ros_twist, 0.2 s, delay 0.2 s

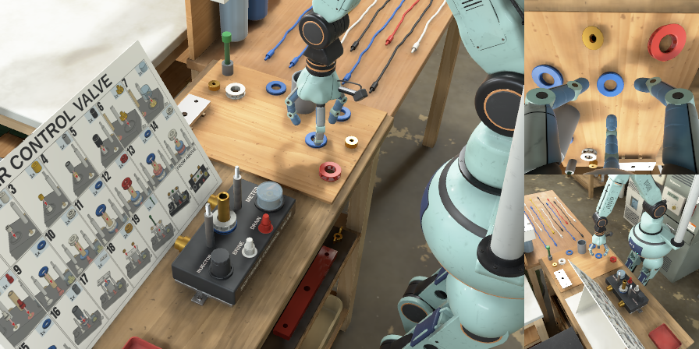R 364 -47 55, 0 1 -100, 50 86 1, 71, tips 0 -44 146, 38 22 146, -38 22 146. Base. Camera -49 1047 1067, 31 -63 -71, -89 -45 1

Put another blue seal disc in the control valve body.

twist: {linear: {x: 0.001, y: -0.002, z: -0.002}, angular: {x: 0.00, y: 0.00, z: 0.00}}
gripper: {position: 0.071}
thumb: {thumb_x: 0.000, thumb_y: 0.000, thumb_z: 0.000}
index: {index_x: 0.000, index_y: 0.000, index_z: 0.000}
middle: {middle_x: 0.000, middle_y: 0.000, middle_z: 0.000}
cmd_vel: {linear: {x: 0.000, y: 0.000}, angular: {z: 0.00}}
